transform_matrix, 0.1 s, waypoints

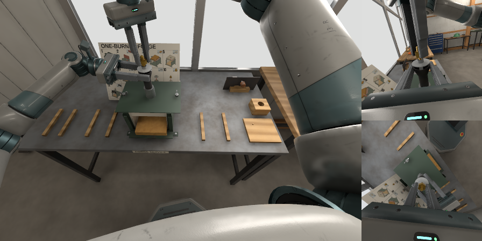R 623 31 1071, 0 0 -100, -48 88 0, 26. L 622 23 1016, -20 -97 -14, -98 21 0, 51. Base. Camera 129 -13 1348, 59 -11 -80, -19 -98 0
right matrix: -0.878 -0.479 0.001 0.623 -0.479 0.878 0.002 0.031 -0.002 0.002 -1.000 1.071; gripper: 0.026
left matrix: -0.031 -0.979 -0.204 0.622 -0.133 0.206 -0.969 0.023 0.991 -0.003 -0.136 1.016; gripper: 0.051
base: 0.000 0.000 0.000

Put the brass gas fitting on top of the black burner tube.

right matrix: -0.884 -0.467 0.001 0.622 -0.467 0.884 0.000 0.031 -0.001 -0.001 -1.000 1.070; gripper: 0.000
left matrix: -0.030 -0.978 -0.208 0.622 -0.142 0.210 -0.967 0.024 0.989 0.000 -0.146 1.016; gripper: 0.041
base: -0.001 0.000 0.000
